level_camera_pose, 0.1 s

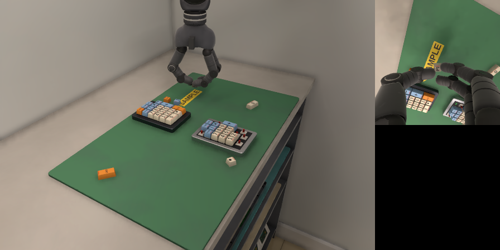R 17 401 825, 0 100 0, 98 0 -21, 4, tips 0 -16 159, 15 15 161, -15 7 158. Base. Camera 458, -1 55 83, 100 1 0
R504600456500600500598500479004t500500500i500500500m500500500 B500500500

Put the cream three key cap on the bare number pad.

R508600448500600500586500450000t500505497i500493496
